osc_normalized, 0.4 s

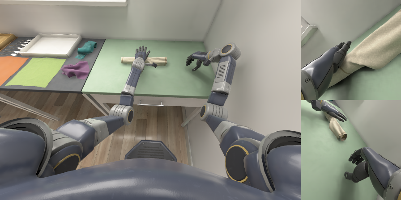R 652 -247 849, 14 11 -98, 78 61 17, 39, tips 15 20 124, 21 74 125, 4 74 125, -12 75 122, -28 77 110. L 766 87 788, 50 0 -86, -86 0 -50, 29, tips 56 -104 74, 27 -143 97, 5 -153 102, -17 -145 98, -40 -122 85. Base. Head 3 60. Camera 100 2 1334, 49 3 -87, 5 -100 0

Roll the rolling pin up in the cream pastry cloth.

[0.000, 0.000, 0.000, 0.000, 0.000, 0.000, 0.19, 0.000, 0.000, 0.000, 0.000, 0.000, 0.000, 0.000, 0.000, 0.000, 0.000, 0.000, 0.000, 0.000, 0.000, 0.000, 0.000, 0.011, -0.001, 0.000, 0.000, 0.000, 0.40, 0.005, 0.002, -0.008, 0.000, 0.000, 0.000, 0.000, 0.000, 0.000, 0.000, 0.000, 0.000, 0.000, 0.000, 0.000, 0.000, 0.000, 0.000, 0.000, 0.000]
